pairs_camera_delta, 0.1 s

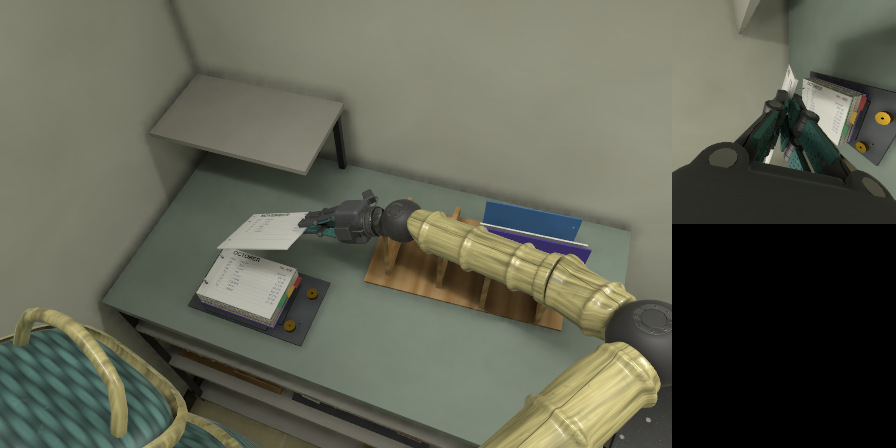R -56 -3 1210, -82 1 57, 32 84 44, 3. Base. Camera 1213, -11 -58 -80

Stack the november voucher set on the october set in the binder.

position x=-25 y=+31 z=+18 rotation rx=+7.4 ry=-5.1 rz=+0.7 grip=-3 | base forward=+0 left=+0 turn_left=+0.0
